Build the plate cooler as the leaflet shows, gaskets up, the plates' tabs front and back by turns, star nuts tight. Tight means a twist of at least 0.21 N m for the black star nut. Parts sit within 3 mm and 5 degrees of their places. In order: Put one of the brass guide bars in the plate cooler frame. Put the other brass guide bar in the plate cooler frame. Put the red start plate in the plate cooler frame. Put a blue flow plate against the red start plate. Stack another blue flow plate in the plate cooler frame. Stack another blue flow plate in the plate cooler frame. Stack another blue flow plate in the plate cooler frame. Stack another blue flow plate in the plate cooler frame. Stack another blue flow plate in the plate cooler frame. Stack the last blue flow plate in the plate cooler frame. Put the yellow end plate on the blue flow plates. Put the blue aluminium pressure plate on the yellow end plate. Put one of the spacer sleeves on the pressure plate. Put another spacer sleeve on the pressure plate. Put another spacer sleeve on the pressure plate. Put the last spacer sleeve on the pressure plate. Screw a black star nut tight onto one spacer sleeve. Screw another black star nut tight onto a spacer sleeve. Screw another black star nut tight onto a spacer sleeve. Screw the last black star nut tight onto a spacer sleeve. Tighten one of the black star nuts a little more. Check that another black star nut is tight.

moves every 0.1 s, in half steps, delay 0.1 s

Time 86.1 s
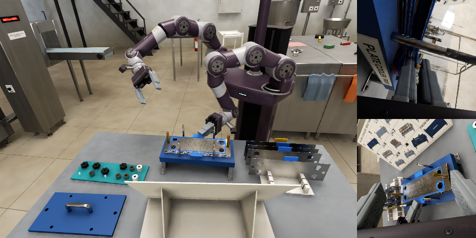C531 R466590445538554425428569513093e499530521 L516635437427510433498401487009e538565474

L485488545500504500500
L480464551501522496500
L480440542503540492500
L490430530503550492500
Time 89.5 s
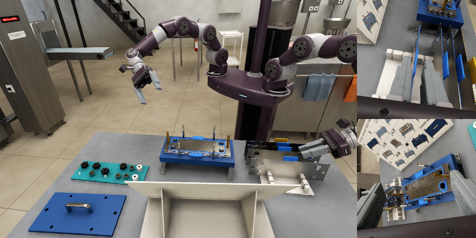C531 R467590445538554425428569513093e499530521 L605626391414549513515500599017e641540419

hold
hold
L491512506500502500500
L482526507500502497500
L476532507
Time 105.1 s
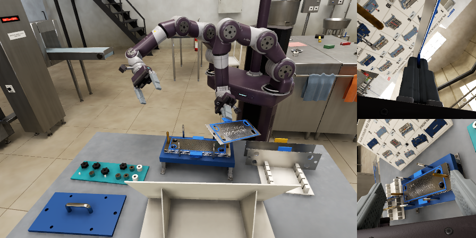C531 R466590445538554425428569513093e499530521 L543606421492510401548413487002e549533480

L422530543476560462500
L424536546475560466500
L433538546475558471500
L451540536480546477500
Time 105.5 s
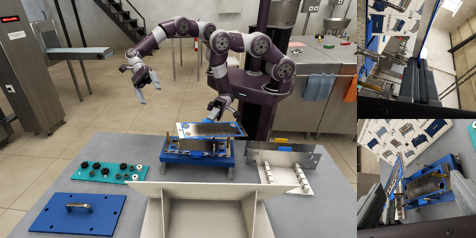C531 R466590445538554425428569513093e499531521 L524612431447502415513401490002e543545481

L470536524486534486500
L490522510493518493500
hold
L503498497
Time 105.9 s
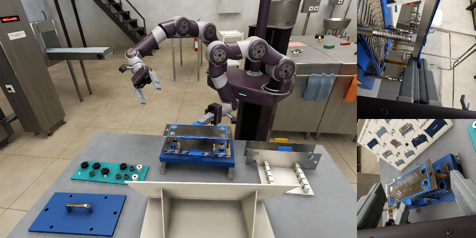C531 R466590445538554425428569513093e499531521 L516620437427501431500400499002e540554477

hold
L503498497499500501500
L504506496497502503500
L504516496
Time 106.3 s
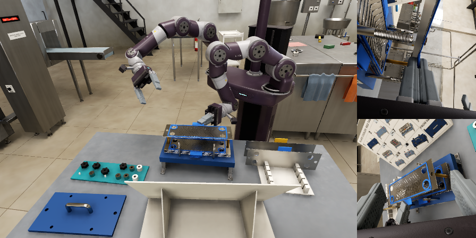C531 R466590445538554425428569513093e499531521 L516620437427501431499400499002e540554476

L504522496
L504524499
L503532500507500499500
L503538500514500497500
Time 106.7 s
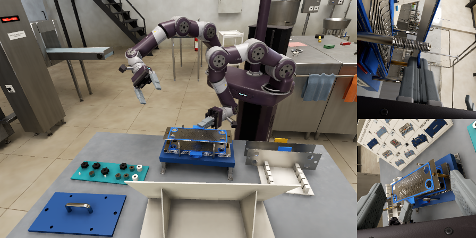C531 R466590445538554425428569513093e499531521 L516624436427499432501400501002e539560475

L503538500517500497500
L503532500517500497515
L503518500513500499507
L503506500
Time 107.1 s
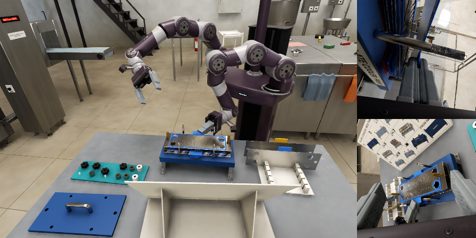C531 R466590445538554425428569513093e499531521 L516632436427508433499401489013e538563474

hold
hold
hold
L494496523
L487488544500504500500
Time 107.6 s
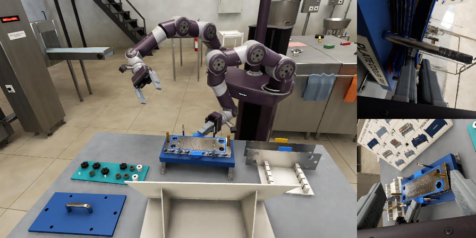C531 R466590445538554425428569513093e499531521 L516633436427510433499401487009e539563474

L481466549500520494500
L484446538503538489500
L493440527502550487500
L505442520500554492500
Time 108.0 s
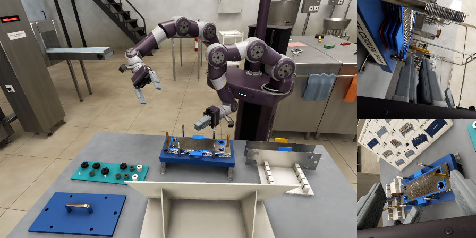C531 R466590445538554425429569513093e499531521 L512627445419514443493401487009e540554477

L520446514494550497500
Re499500499 L532448507490546501505e574460378
Re499498499 L544452496484542504500e596468372
Re499498499 L555456485479538507500e610476373
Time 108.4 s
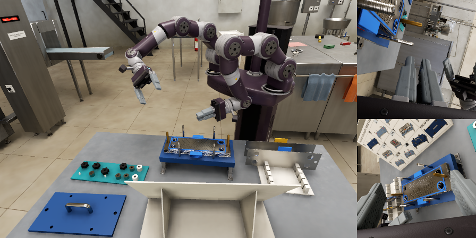C531 R466590445538554425429569513093e499531521 L515616448405516472485401494014e550543455

L564462471473532510500
L574472458466528511500
L587482446457522511500
L598492438448518509504
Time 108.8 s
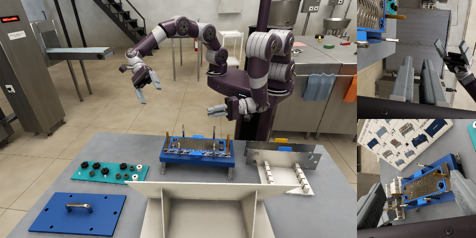C531 R466590445538554425428569513093e499530521 L528609442401509492490402516014e574539431

L608502436441516505500
L613512435436514501500
L617516436434514495500
L617520439432514491500
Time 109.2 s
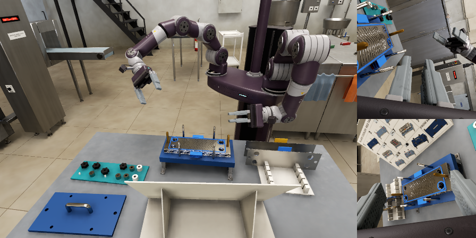C531 R467590445538554425428569513093e499530521 L549610429400504500497416554018e607540417

L620520442431516484500
L619524445432518479500
L622526448434520475503
L625532453438522471500
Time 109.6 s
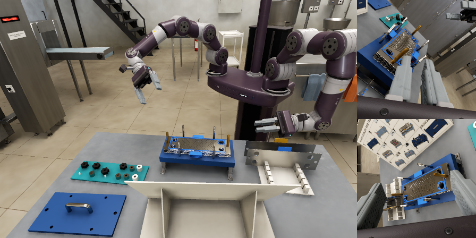C531 R467590445538554425428569513093e499530521 L573614416401515507498451587018e630537420

L624538460442522467496
L616542467450522465500
L594538476461520471500
L567528485473518478500
